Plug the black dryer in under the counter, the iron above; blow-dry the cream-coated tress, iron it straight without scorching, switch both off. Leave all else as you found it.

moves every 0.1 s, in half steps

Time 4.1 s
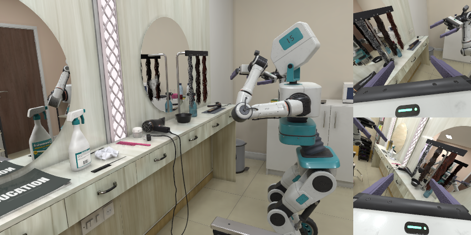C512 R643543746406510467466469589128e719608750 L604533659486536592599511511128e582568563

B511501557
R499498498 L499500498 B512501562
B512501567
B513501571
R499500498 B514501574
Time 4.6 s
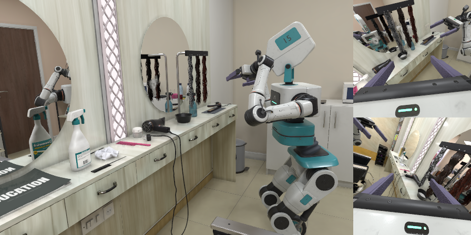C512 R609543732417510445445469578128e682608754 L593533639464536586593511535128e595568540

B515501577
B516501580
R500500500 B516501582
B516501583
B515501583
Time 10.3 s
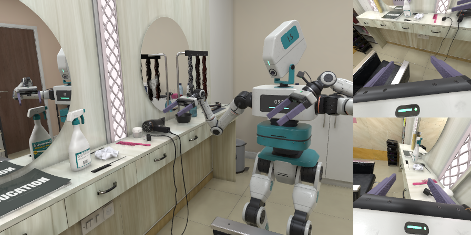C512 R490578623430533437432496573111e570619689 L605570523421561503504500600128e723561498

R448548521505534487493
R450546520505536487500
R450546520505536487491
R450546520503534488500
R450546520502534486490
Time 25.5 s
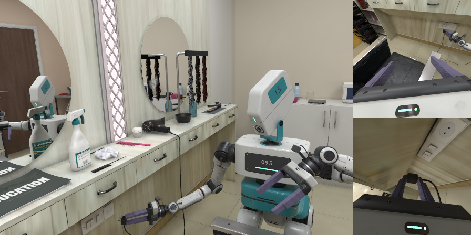C512 R425711566405501467491596527039e554693620 L578631462421561495493500600128e698622450

R475530577479528496500
R478528578476528495500
R480528577476528495500
R481530576478528495500
R481528576478528495500
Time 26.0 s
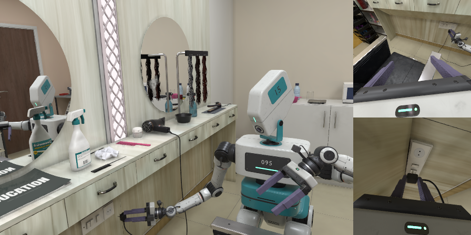C512 R419719587400501493500600506039e554696615 L578631462421561495493500600128e698622450

R486522557483520497500
R494510525491510500500
hold
R500500500500500500500
hold
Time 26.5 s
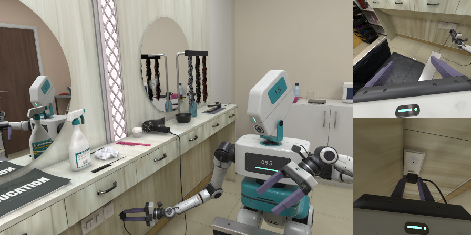C512 R417721593400501499501600500039e553697613 L578631462421561495493500600128e698622450

hold
hold
hold
hold
hold
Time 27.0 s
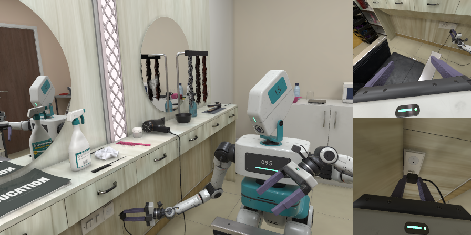C512 R417721593400501499501600501039e553697613 L578631462421561495493500600128e698622450

hold
hold
hold
hold
hold
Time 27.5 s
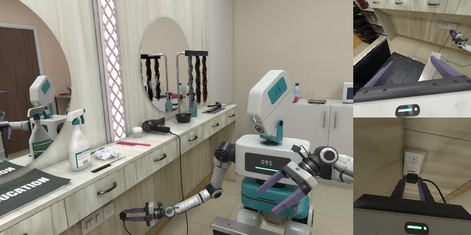C512 R417721593400501499501600501039e553697613 L578631462421561495493500600128e698622450

R472498515
R442498532
R429498538
R437502535
R461500522
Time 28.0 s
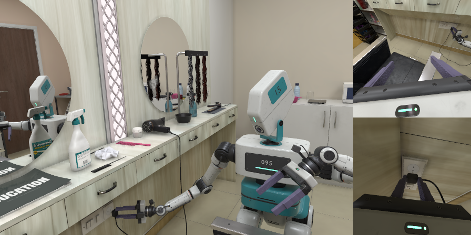C512 R402721600400500499500600501039e538691617 L578631462421561495493500600128e698622450

R486500508
hold
hold
hold
hold
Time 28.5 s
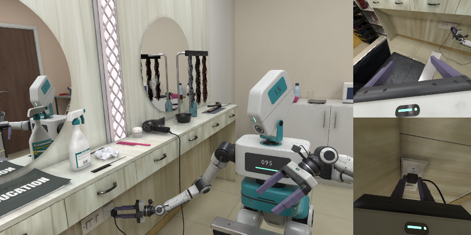C512 R402721601400501499501600501039e536690617 L578631462421561495493500600128e698622450

hold
hold
hold
hold
hold
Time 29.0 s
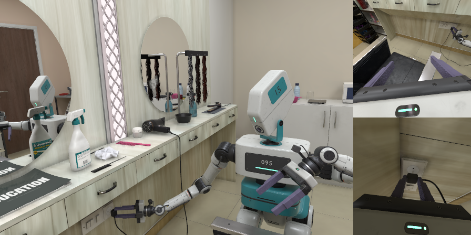C512 R402721601400501499501600501039e536690617 L578631462421561495493500600128e698622450

hold
hold
hold
R492500506
R486500513499502503500
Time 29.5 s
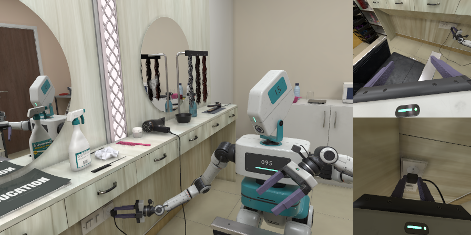C512 R401721602400501499501600500039e536690617 L578631462421561495493500600128e698622450

R484500514
R486500508
R489498505
hold
hold
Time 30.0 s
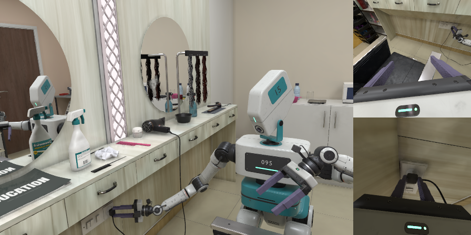C512 R399721603400500500500600500039e532688617 L578631462421561495493500600128e698622450

hold
R488498508
R478498514
R471498519
R471498519
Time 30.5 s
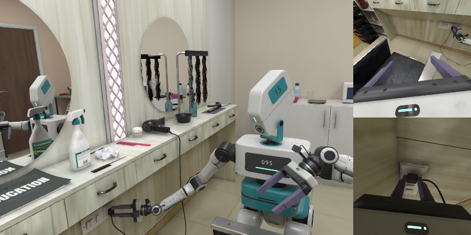C512 R396721605400500499500600500039e529686617 L579631462421561495493500600128e698622450

R472498517
R482498513
R495498502e504510489
R507498497
R509498496
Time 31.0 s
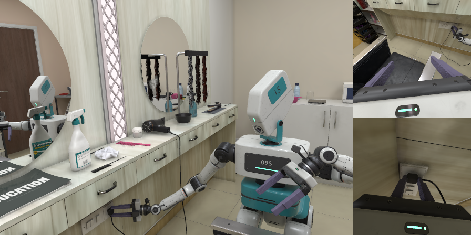C512 R396721605400501500501600500039e529687617 L578631462421561495493500600128e698622450

hold
hold
R509500496 L502500499
hold
R508500499
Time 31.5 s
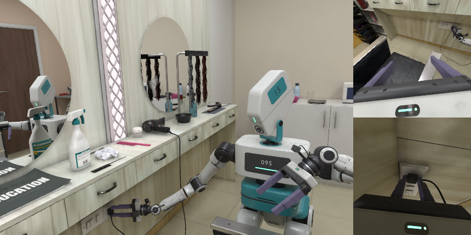C512 R396721605400500500500600500039e529687616 L578631462421561495493500600128e698622450

R504500500
R501500502502500499523
hold
hold
hold
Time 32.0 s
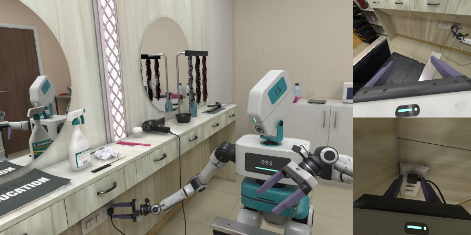C512 R396721605400501500501600501062e529687616 L579631462421561495493500600128e698622450

R500500500
hold
R502500499
R508502499
R520502500
R548502499
R571498492503498501500
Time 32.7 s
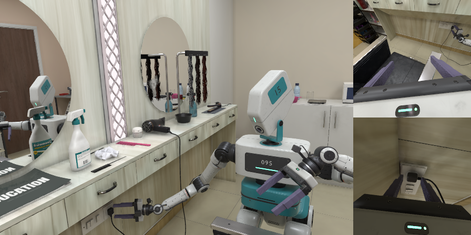C512 R401721605400501500501600501062e535689618 L578631462421561495493500600128e698622450

R573490472509492500500
R562480448516484502500
R547476429522478501500e545502513
R535474421525476502500e532502508
R531474418525476502500
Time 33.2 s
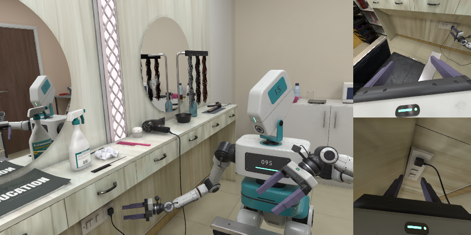C512 R417716591401502486499599517062e551692622 L578631462421561495493500600128e698622450

R533476417527476501500
R534474419527474501500
R532474420525474502500
R534476419524476500500
R533474417526476499500e532530440
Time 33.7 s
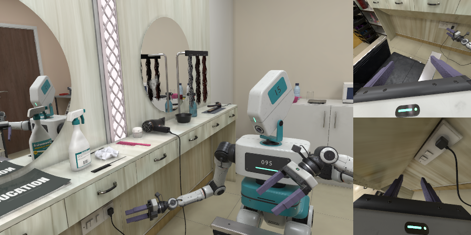C512 R426710569407507465492592540062e560696616 L578631462421561494493500600128e698622450

R534474419527474501500e520520452
R533476422527474501506e510512467
R537476420524476500500e504508479
R538474422524476500515e498504490
R544476426525474502500e496500500
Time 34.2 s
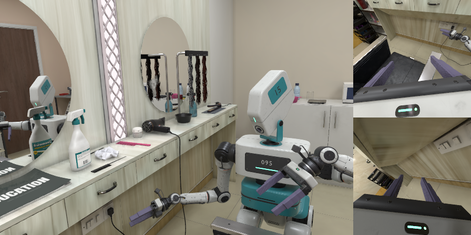C512 R436703547417518448481579558066e563700606 L578631462421561495493500600128e698622450

R550472430524474505519
R555472432520472506500
R559470436521472508510
R564470441520472511500
R570468445518470512517
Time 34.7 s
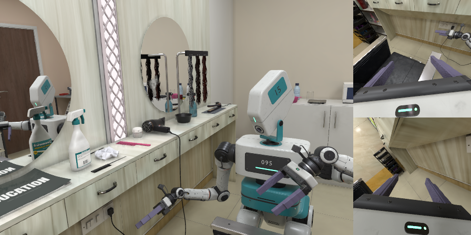C512 R452695529430525433460563566095e562699609 L578631462421561495493500600128e698622450

R572468446517470510500e487484539
R573468448516472511516e482484534
R574468450516470512500
R567472455516472511500
R541484473510484507500
